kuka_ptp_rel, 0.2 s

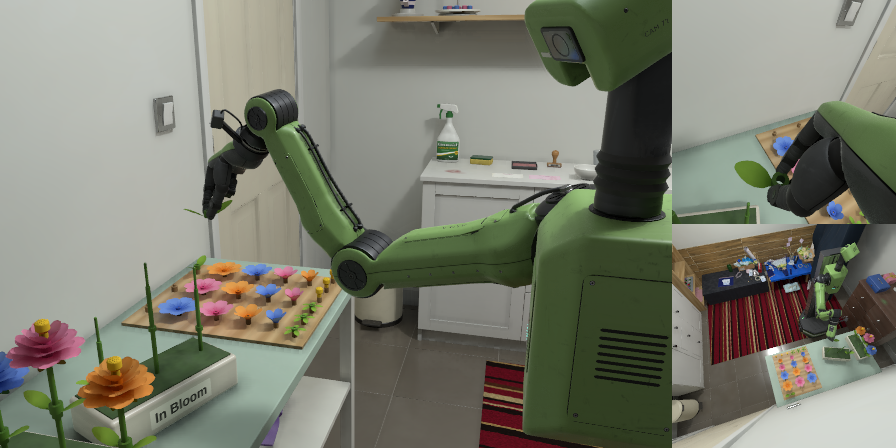R joints 65 15 86 -110 43, 675 -290 344, 27 25 -93, 68 -73 0, 5, tips 15 32 124, 16 59 126, 7 44 67, -10 41 59. Torso joints 595. Base. Camera 155 634 643, 28 -91 -30, -96 -29 -1

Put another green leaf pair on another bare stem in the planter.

PTP_REL {A1 0.04, A2 0.16, A3 -0.05, A4 -0.02, A5 -0.07}
GRIP(0.0)
SET_base({forward 0.4, left 0.0, turn_left 1.25})
